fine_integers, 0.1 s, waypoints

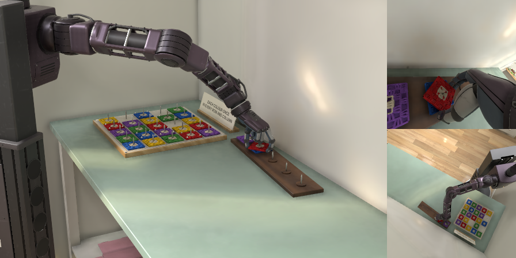R 311 -648 32, 1 0 -100, -4 -100 0, 55, tips 13 5 104, 20 72 105, 6 73 105, -8 34 51, -18 33 46. Base. Camera -1325 -1217 717, 85 41 -34, 43 -90 -1
31100,-64797,3187,-31391,644,-88,5461,1252,534,10438,1986,7238,10525,558,7271,10546,-841,3352,5109,-1803,3307,4589,0,0,0

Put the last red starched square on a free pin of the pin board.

31131,-64803,6133,-31391,643,-96,4046,1273,1240,10438,1972,6927,10527,552,6949,10528,-848,3364,5059,-1772,3301,4547,-22,-31,-3
